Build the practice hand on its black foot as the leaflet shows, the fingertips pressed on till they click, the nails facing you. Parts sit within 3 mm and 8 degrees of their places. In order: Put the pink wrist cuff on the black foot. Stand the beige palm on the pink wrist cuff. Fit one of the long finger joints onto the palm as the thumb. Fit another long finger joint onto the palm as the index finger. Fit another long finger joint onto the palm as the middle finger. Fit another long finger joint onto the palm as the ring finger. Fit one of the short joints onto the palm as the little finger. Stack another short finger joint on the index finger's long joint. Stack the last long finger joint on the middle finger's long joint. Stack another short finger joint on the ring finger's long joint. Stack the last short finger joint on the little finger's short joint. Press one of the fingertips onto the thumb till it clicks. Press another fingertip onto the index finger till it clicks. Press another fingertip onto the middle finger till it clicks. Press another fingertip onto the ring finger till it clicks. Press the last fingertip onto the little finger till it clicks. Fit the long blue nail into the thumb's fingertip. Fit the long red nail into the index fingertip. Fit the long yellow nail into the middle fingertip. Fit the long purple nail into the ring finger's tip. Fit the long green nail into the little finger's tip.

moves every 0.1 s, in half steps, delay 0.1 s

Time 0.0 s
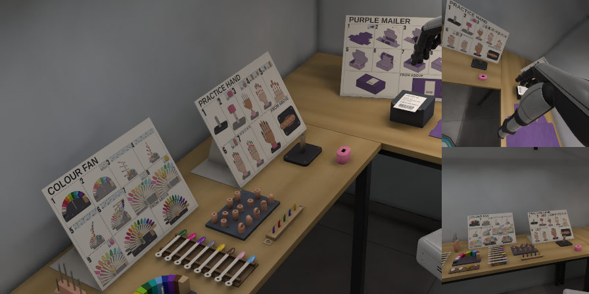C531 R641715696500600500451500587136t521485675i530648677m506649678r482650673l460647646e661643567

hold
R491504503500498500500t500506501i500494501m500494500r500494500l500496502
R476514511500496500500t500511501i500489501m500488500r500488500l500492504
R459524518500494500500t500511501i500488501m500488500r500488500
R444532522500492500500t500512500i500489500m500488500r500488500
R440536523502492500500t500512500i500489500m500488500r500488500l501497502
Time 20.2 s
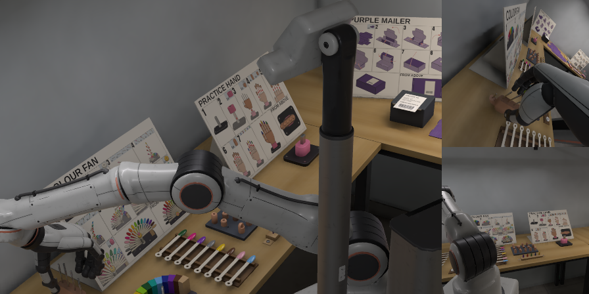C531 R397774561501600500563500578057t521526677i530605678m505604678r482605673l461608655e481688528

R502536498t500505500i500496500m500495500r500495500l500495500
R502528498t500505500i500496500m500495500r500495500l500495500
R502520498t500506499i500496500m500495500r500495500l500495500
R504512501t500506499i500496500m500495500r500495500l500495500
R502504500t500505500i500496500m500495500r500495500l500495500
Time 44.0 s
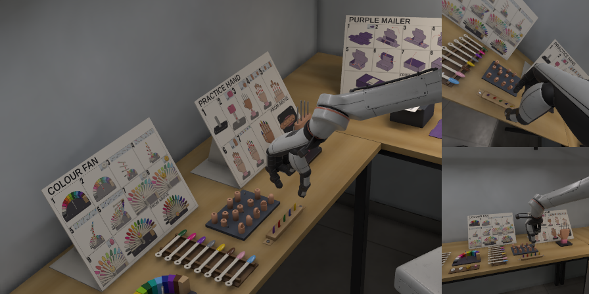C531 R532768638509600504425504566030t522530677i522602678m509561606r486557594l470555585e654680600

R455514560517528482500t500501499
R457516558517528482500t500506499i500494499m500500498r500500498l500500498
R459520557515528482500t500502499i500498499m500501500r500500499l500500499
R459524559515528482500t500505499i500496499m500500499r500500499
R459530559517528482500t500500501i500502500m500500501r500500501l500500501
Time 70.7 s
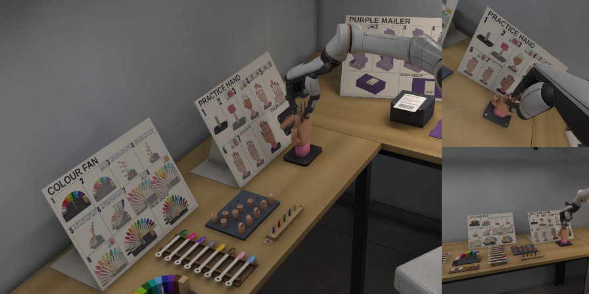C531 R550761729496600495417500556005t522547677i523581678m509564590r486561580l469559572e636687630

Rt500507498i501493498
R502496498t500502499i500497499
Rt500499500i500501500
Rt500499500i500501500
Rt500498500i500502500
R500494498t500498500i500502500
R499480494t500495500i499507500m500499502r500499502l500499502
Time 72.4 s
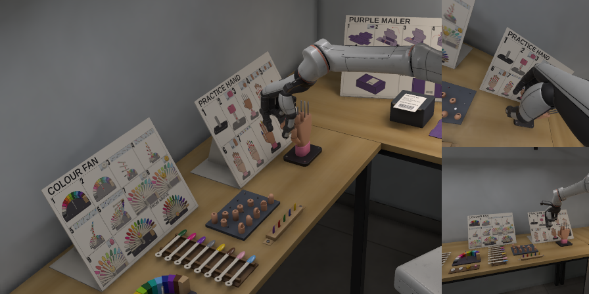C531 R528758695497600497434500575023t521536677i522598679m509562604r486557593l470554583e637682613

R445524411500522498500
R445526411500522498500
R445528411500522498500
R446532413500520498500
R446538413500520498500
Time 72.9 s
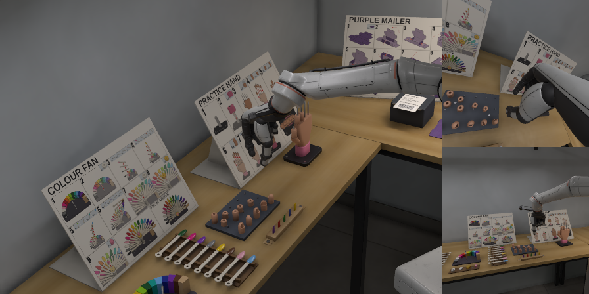C531 R512765671499600499452500588023t521536677i522597679m509562605r486557594l470555584e629684609

R448544415500520498500
R453550422500518498500
R461558435498514498500
R469560451498512498500
R482550471500508500500
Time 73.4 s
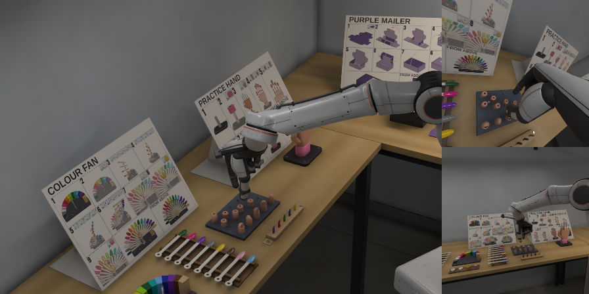C531 R498778650501600500468500595023t521536677i522597679m509562605r486557594l470555584e613690605

R496536489
R502516498
R502504500498500500500
hold
hold
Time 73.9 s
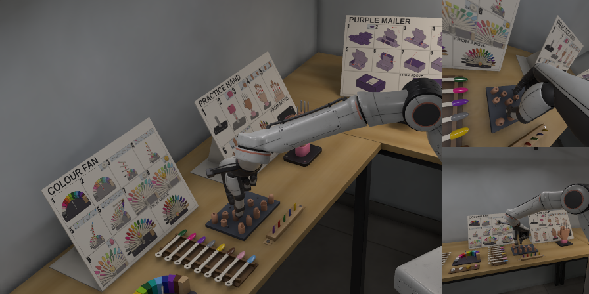C531 R496787646501600500472500596023t521536677i522597679m509562605r486557594l470555584e607693604

hold
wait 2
R502506500t500505500i500493500
R502514500
R502520500t500505500i500493500
R502518500t500504500i500493499
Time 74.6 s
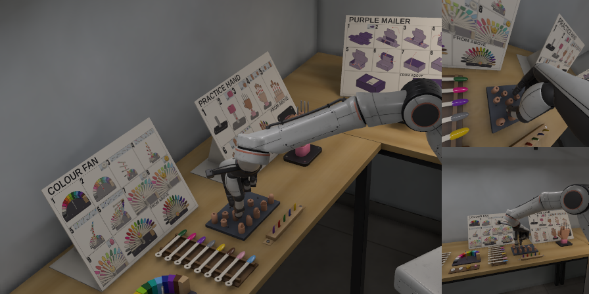C531 R496789646501600500472500596017t521539677i522593679m509562605r486557594l470555584e607693605

R502512500t500504500i500493500
R502506500t500504500i501494500
Rt500504500i501495500
Rt500505500i501493500
hold
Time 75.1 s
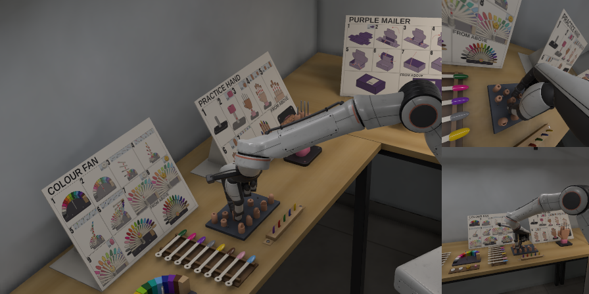C531 R496792646501600500472500596007t522545677i523584679m509562605r486557594l470555584e606694605

Rt500503499i500496499
Rt500507498i501494497m500500497r500501497l501501498
Rt500510497i501490496m500499495r500500496l501501496
R502496498r500500496
R502484500t500511497i501489497m500500495r500500496l501501496
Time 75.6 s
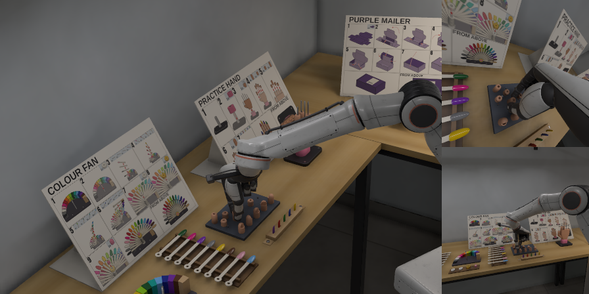C531 R496792646501600500472500596004t522546677i523581678m509562603r486558591l470556582e606694605

R504468503500498502500m500500495r500500496l501501497
R509444509500494502500r500501496l501501497
R517428521500492500500m500500496r500501496l500501497
R527420538500488500500m500500496r500501496l500500497
R536420554500486500500m500500496r500501496l500501497
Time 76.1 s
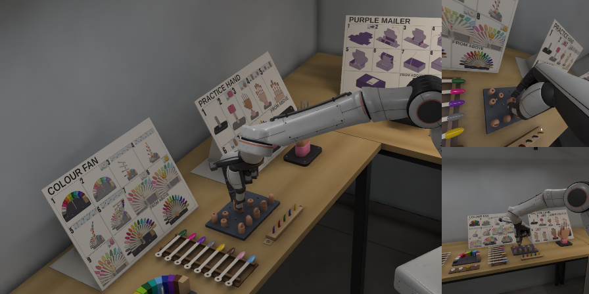C531 R497781648501600500469500595003t522547677i523581679m509562596r486558586l470558577e611691605

R543426563500484500500m500500496r499501496l500501497
R546432568500484500500
R550438572500484500500i502490496m500501497r499502498l500501498
R551442575500484500500
R551446576500482500500m500502498r500502499
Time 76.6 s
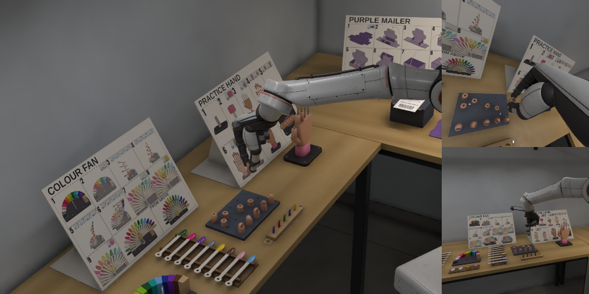C531 R510761667501600500453500588004t522547677i523581678m509563591r486560580l469559572e628684609

R553450579500482500500
R554452583502482500500
R555456581502482502500
R555458581502482502500
R557462581500482500500
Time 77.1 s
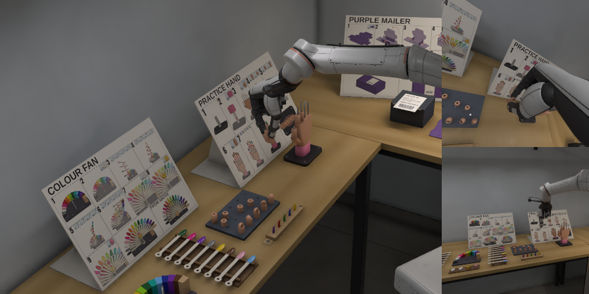C531 R522749687501600500439500579004t522547677i523581678m509564589r486561580l469560572e635682611

R557466581500482500500
R558468586502482500500
R558470586502484500500
R560474586500484500500
R560482588500484500500
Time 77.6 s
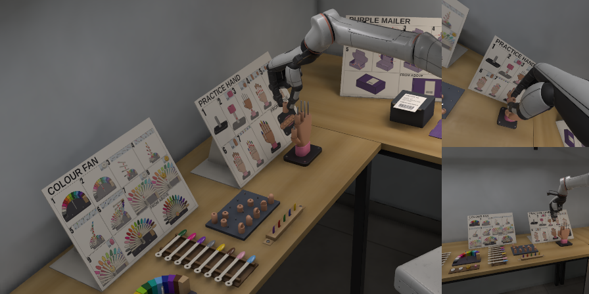C531 R537740710501600500426500568004t522547677i523581678m509564589r486561580l469560572e637683617

R560490588500486500500
R553506577500488500500
R543520561502490500500
R525530536502494500500
R510528512
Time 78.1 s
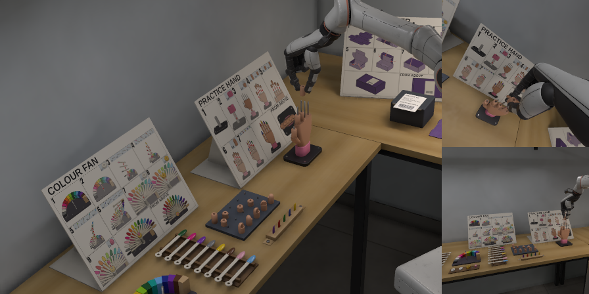C531 R552740732500600500418501557004t522547677i523581678m509564589r486561580l469560572e635687630

R504516501
R502504498
hold
R500498498500498500500
hold
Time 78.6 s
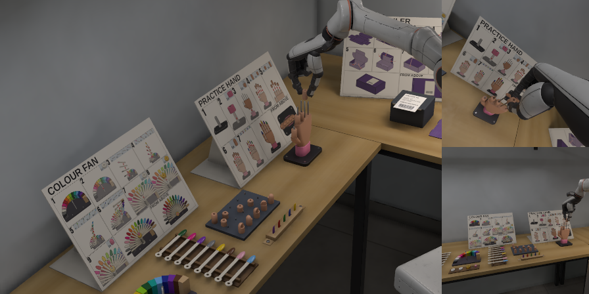C531 R553744734500600500418500557004t522547677i523581678m509564589r486561580l469560572e635687631

R502498498
hold
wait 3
R502502500500500498500
R502508500
R500514500
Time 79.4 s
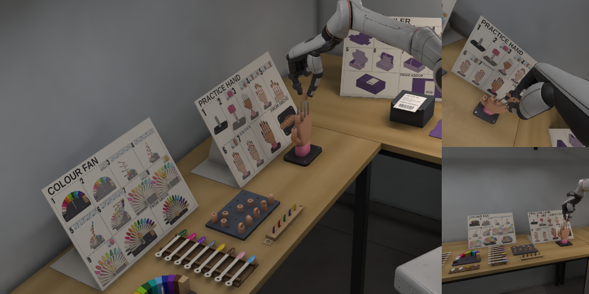C531 R553745734501600500417501556004t522547677i523581678m509564589r486561580l469560572e635687631

R502518498
R502526498
R502530498
R502532498
R502532498
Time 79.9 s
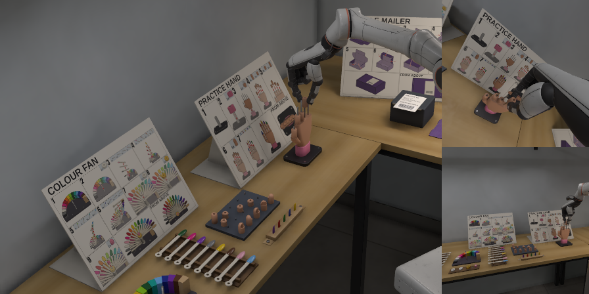C531 R553752734502600500417501556004t522547677i523581678m509564589r486561580l469560572e635687631

R502532498
R502532500
R502526498
R502516498
R502506498
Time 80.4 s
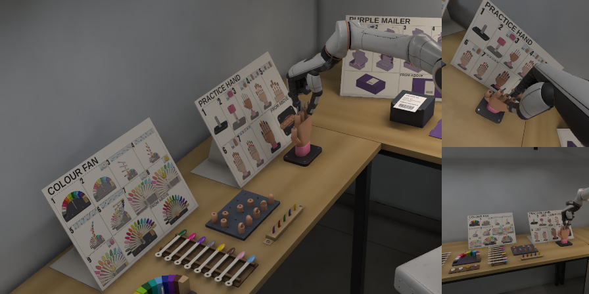C531 R553761734501600500417501556004t522547677i523581678m509564589r486561580l469560572e635687631

hold
hold
R500498500t500505499i501495499
Rt500499500i500499500
R502498498i500501500
Rt500498500i500501500
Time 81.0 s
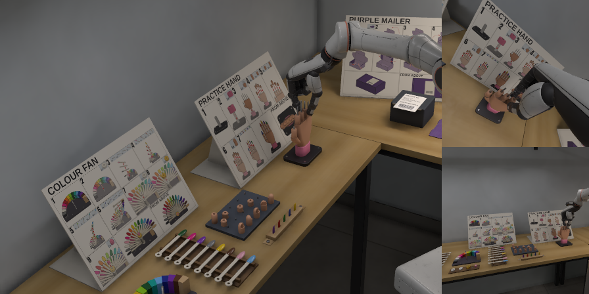C531 R553761734501600500417501556006t522546677i523582679m509564589r486561580l469560572e635688631

R502496498t500498500i500502500
R500494498t500497500i499503500
R499480496t500493500i498511499m500497504r500499502l501498504
R494466487500502500500t500491500i499514500m500499505r500497509l500498504
R476466460500504500500t500494500i499511500m500498510r500499507l501497509
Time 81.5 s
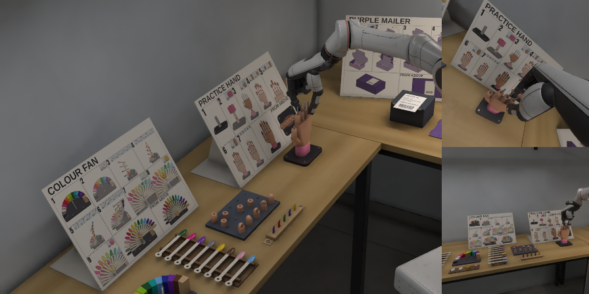C531 R552758733501600500417501556014t522540677i522589678m509563591r486560581l469558574e635687631

R456480433500508500500m500500507r500499504l500499505
R446494417500510500500r500500503
R442500412500512500500m500500503l500500502
R442506412500512500500m500500503r500500503
R443510410500512500500m500500503r500500503l501500502
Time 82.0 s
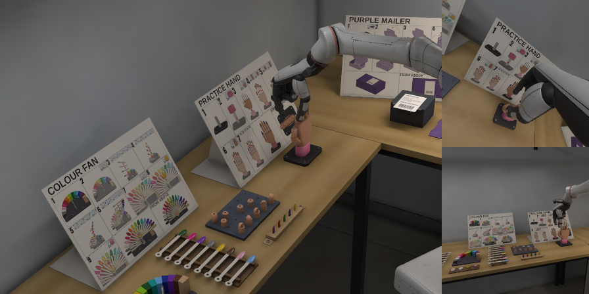C531 R539755714501600500423501564023t521536677i522597678m509562600r486558589l469556581e636684621

R442512412500512500500m499500503r500500503l501500502
R440514412500514500500m499500503l501500502
R444520413500514500500m500500503r500499502
R444522415500514502500l500499501
R444524415500514502500l500499501
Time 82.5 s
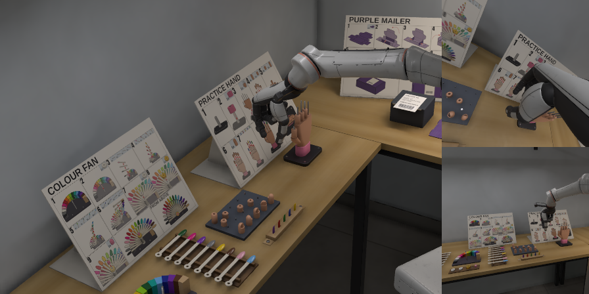C531 R523760690502600500432501573023t521536677i522598678m509561605r486558593l470556584e634683613

R444528415498514500500
R446534415498512500500
R447538419500512502500
R449546422500512502500
R452554428500510500500
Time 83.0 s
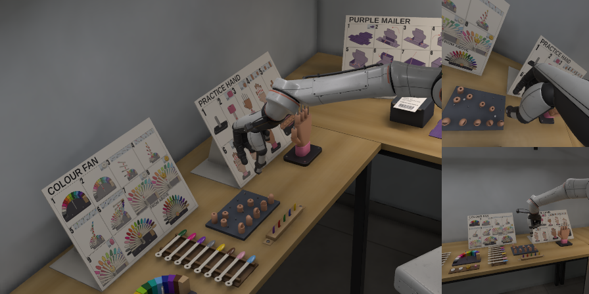C531 R507770667501600500442500581023t521536677i522598678m509561605r486557594l469555584e626684610

R463562440498510500500
R474564458498508502500
R489552480500504502500
R497534491
R502516498
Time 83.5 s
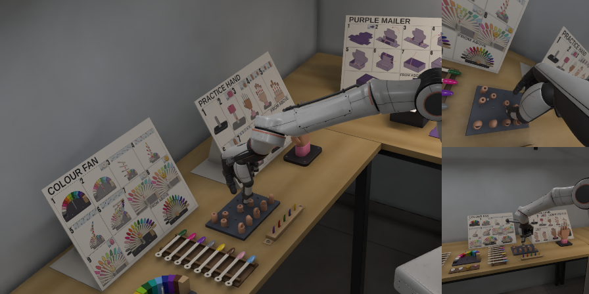C531 R499786656501600500448500585023t521536677i522598678m509561605r486557594l469555585e616688608

hold
hold
R502496500
hold
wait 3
R502510500500502500500t500506500i500494500
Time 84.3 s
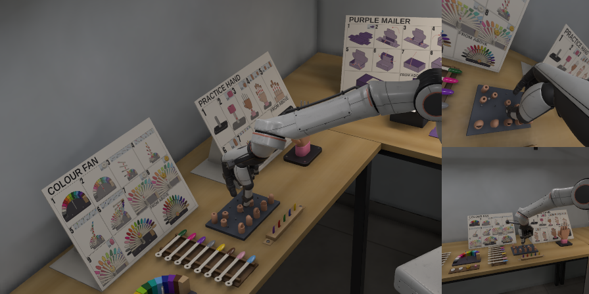C531 R499787656501600500448500585023t521536677i522598678m509561605r486557594l469555584e615689608

R502522500
R500530500i500494500
R500528500t500505500i500494500
R502520500500500500500i500494500
R504510501t500504500i501494500
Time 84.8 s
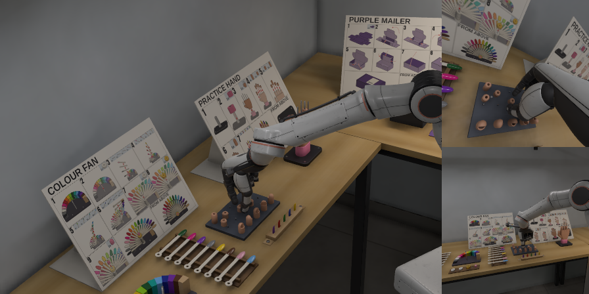C531 R499794656501600500449501586011t522543677i522590679m509561605r486557594l469555585e613690609

Rt500505500i501493500
Rt500505500i501494500
Rt499505500i500494500
Rt500503499i500496499
Rt501506497i501493497m500500497r500500498l501501498
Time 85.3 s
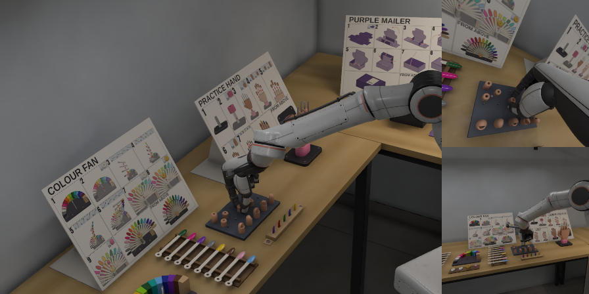C531 R499794656501600500449501586004t521547677i522583679m509562605r486557594l469555585e613690609

Rt502510497i502490496m500499495r500500496l501501496
Rr500500496
R502484498t501511497m500500495r500500496l501501496
R504468501m500500495r500500496l501501497
R509446509500496500500t501510497r500500496l501501497
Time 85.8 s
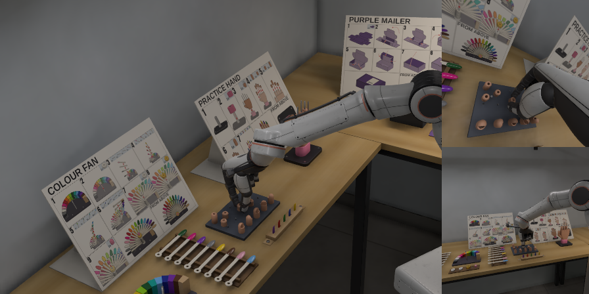C531 R499792656501600500449500586002t521548676i523582678m509561599r486557589l470557580e613690609

R515430520500494500500m500500496r500501496l500501497
R525420536498492500500m500500496r500501496l500501497
R535420548498492500500
R544426559500490500500m500500496r499501496l500501497
R547430566500490500500
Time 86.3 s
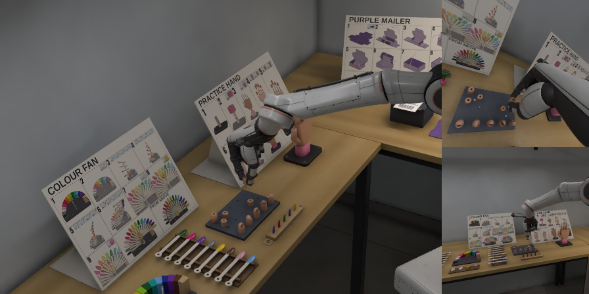C531 R505774665501600500443501582002t521548676i523582678m509561593r486558583l470558575e622686609

R550436570500490500500t502510497m500501497r499501497l500501498
R552440571500490500500m500502498r500502498
R552444573500488500500
R553448575500488500500
R555452577500488500500
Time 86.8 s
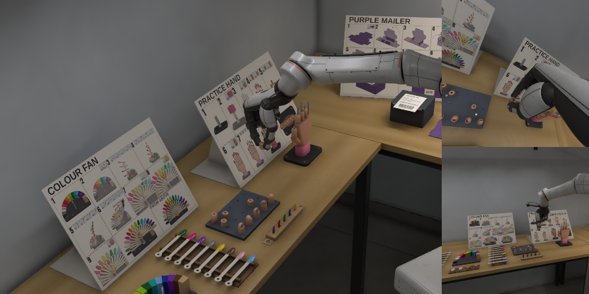C531 R518757684501600500434501575003t521548676i523582678m510563589r486560580l469559573e632683612

R557454577500490500500
R557458577500490500500
R557460577502488500500
R559464580502488500500
R558468582500490500500
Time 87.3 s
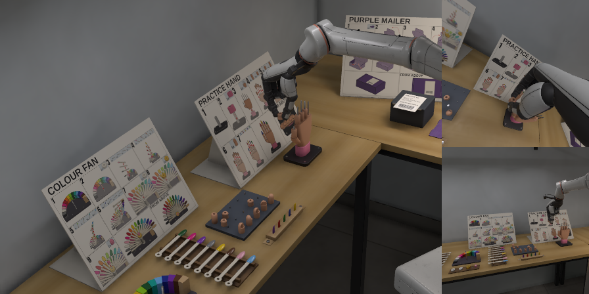C531 R533746706501600500426501567003t521548676i523582678m510564589r486560580l469559573e636683616

R560474584500490500500
R560478584500490500500
R560488582500490500500
R559500580502492500500t503510498r499501499
R550520568502492500500
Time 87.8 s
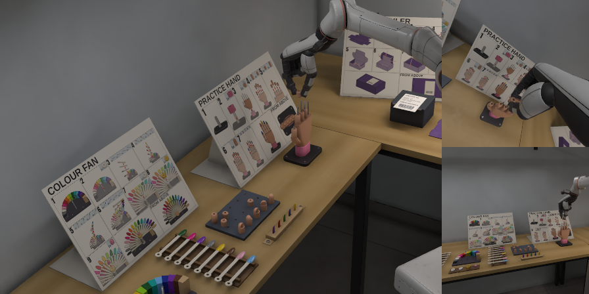C531 R549741729501600499420501560003t521548676i523582678m510564589r486560580l469559573e635686626

R537536550500494500500
R522542528
R509532507
R502516498502500498500
hold
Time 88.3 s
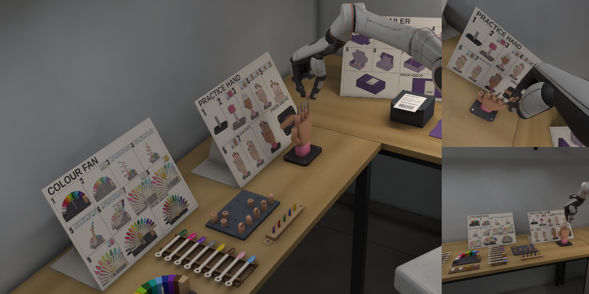C531 R556750738501600499418501557003t522548677i523582678m510564589r485561579l469559573e635688634

hold
hold
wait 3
R502500498502500500500
R502504498
R503512496502500500500
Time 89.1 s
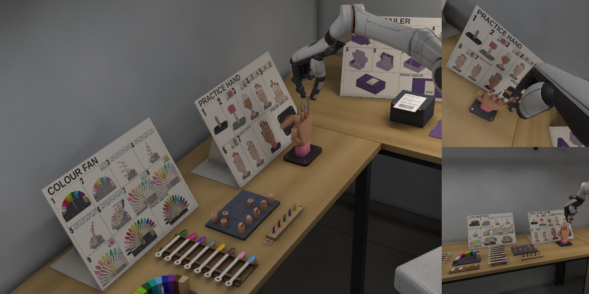C531 R556750738501600500418501557003t522548677i523582678m510564589r485561579l469559573e635688633

R502520498
R502528498
R502534500
R502536500
R502534498
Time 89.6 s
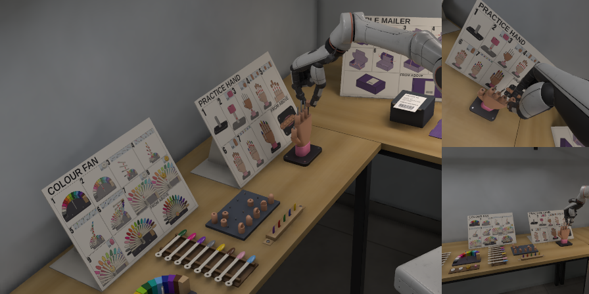C531 R556757738501600501418501557003t522548677i523582678m510564589r485561579l469559573e636688633

R502526498
R500516498
R502508498
hold
hold
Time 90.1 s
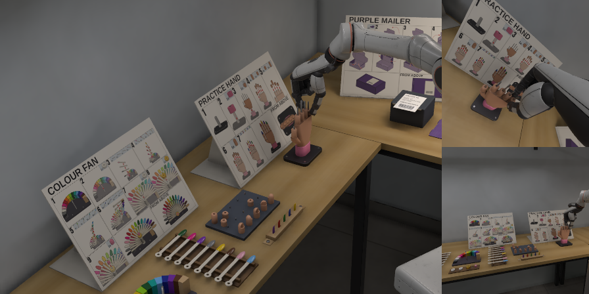C531 R556763738501600501418500557003t522548677i523582678m510564589r485561579l469559573e635688633

hold
R500496498t501505499i500495499
Rt501500500i500499500l500500501
Rt500499500i500501500l500500501
Rt500498500i500501500l501500500
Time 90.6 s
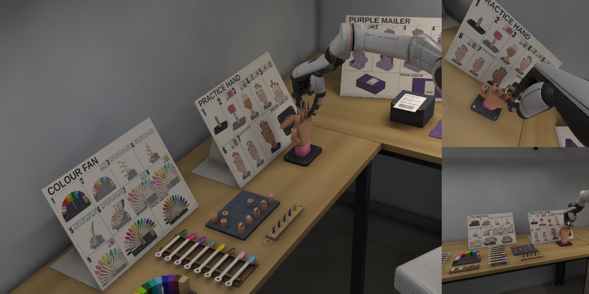C531 R556763738501600501418500557005t522547677i523583679m510564589r485561579l469559573e635688633

R502496500t500498500i500502500l501500500
R502492498t500498500i500503500
R501478496t500493499i499509499m500499506r500498505l501498503
R497462491t500490500i499513500l500499505
R480456471500502500500t500492500m499499511r500498510l501497507
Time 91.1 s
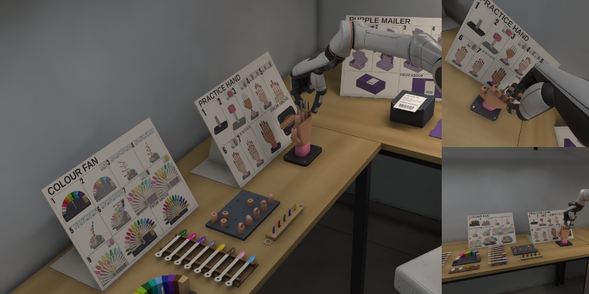C531 R556760738501600501418500557013t522542677i522589678m510563592r485559582l469558575e635688633

R460458445500506500500r500499507l500499503
R447468425500508500500i499501500m499501505r500500505l500500502
R442482418500506500500m500500503r500500503l501500502
R438494416500506500500m500500503r500500503l501500502
R438498414498508500500m500500503l501500502
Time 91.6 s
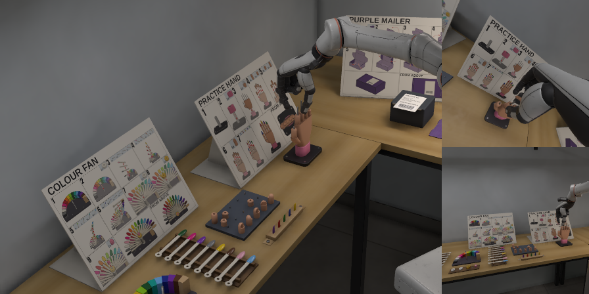C531 R543752721501600501421500561023t522535677i521598679m509562602r486558591l469557581e636685624

R440502416498508500500m500500503r500499502l500500502
R440504414500508500500r500499502
R440508416500508500500l501499502
R440512416500508502500t499500500
R440516416498508502500
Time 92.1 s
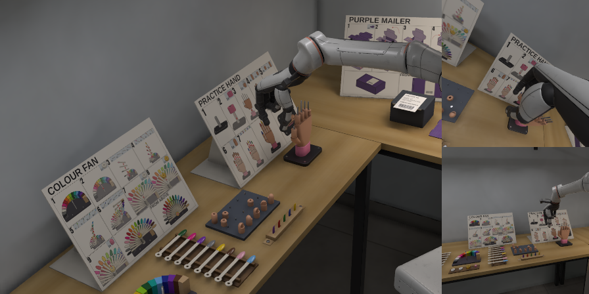C531 R525754698502600501426501568023t522535677i521598679m509562605r486557594l469556583e634683616

R442518418498508502500l501499501
R442520418500508500500
R442524418500508500500
R443526421500508502500
R443532421498508502500
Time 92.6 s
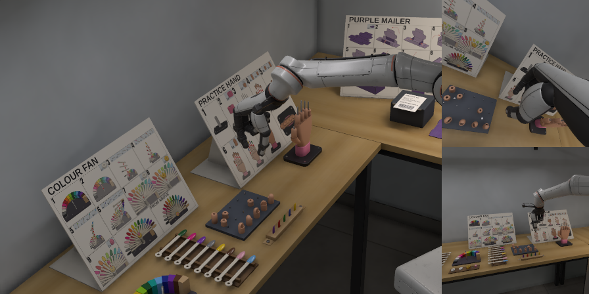C531 R509760675502600501432500574023t521535677i521598679m509562605r486557594l470555585e628684612

R445536421498508502500
R447544423500508502500
R448550427500508502500
R453556434498506500500
R463564448498504500500
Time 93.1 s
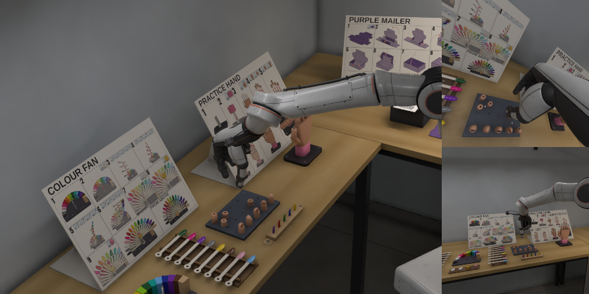C531 R493772655501600500439500579023t521535677i521598679m509562605r486557594l470555585e617688609

R475564464500504502500
R489550482
R499534494500502502500
R502516500
hold
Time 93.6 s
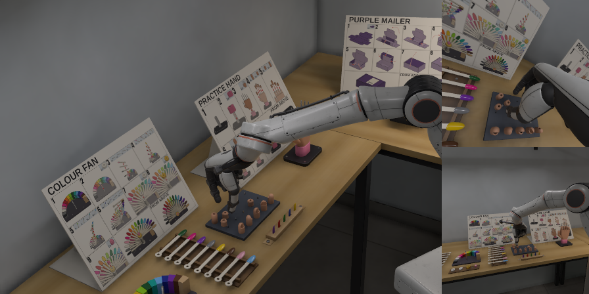C531 R488786648501600500441500581023t521535677i521598679m509562605r486557594l470555585e609692607

hold
hold
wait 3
R502510500t500506500i500493500
R502524500
R502530500i500493500
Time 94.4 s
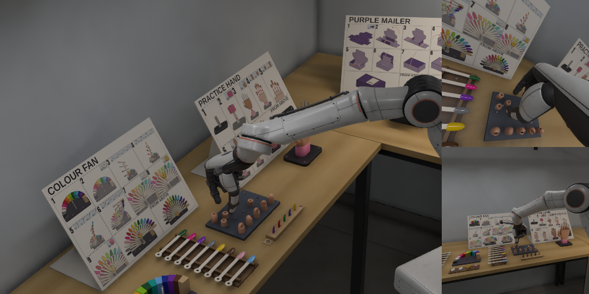C531 R488787648501600500441500581021t521536677i521597679m509562605r486557594l470555585e609692608

R502526498t500505500i500493500
R502518498t500504500i501493500
R502512500t500504500i501492500
Rt500505500i501492500
Rt500505500i501492500
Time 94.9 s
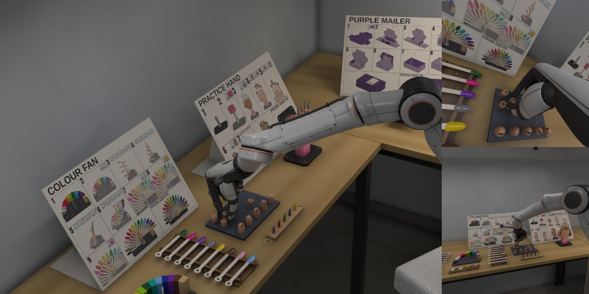C531 R488794648501600500441500581007t521545677i522584679m509562605r486557594l470555585e607693608

Rt500502500
Rt501504498i501493497r500500499l500500499
R504504499t501508497i501490496m500500496r500500496l500501497
Rt502512496i502489495l501500496
R504500499i502489496m500500495r500500496l501501496
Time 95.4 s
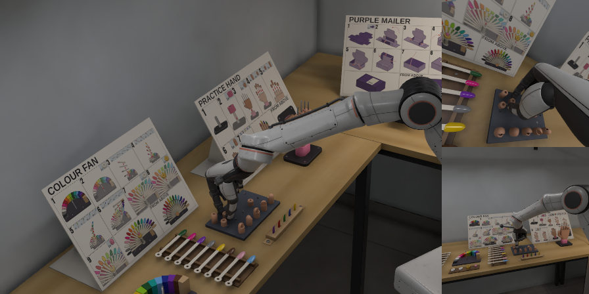C531 R488794648500600500441500581004t521546677i523581679m509562604r486557593l470555583e607693608

R504488499m500500495r500500496l501501496
R504470501t501509498r500500496
R509444507500496500500m500500496r500501496l501501497
R517426519500494500500t501506499i501492498m500500496r500501496l500501497
R531420537500494500500i501494498m500500496r500501496l500501497
